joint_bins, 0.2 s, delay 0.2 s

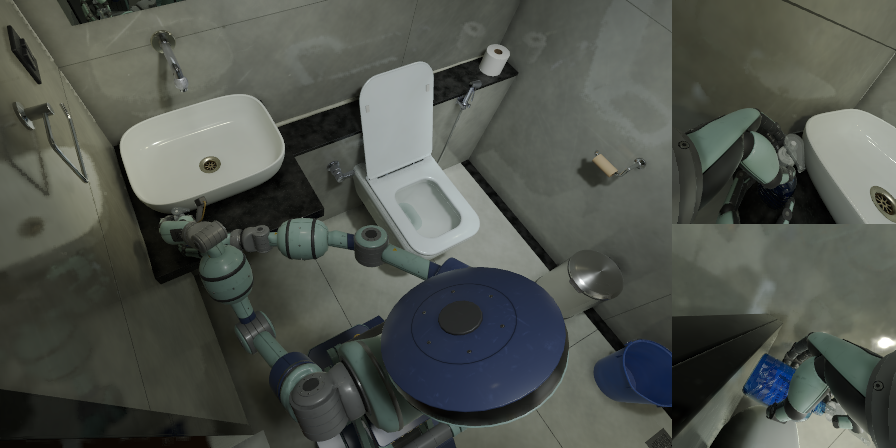R joints 72 -20 -87 39 5 3 -21, 656 352 49, 89 43 -13, -44 90 -2, 63, tips 15 9 124, 21 87 125, 4 87 125, -13 87 122. L joints 44 11 3 106 -14 -101 79, 660 359 145, 68 -21 -70, -22 -97 8, 21, tips 14 -29 124, 24 -65 125, 8 -65 124, -10 -43 55. Torso joints 327. Camera 17 265 1094, 40 -27 -87, -46 -88 6

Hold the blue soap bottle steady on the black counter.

128 128 128 128 128 128 128 128 128 128 128 128 128 128 128 128 128 128 128 128 128 128 128 128 128 128 128 26 128 128 128 128 128 128 128 122 130 128 128 128 128
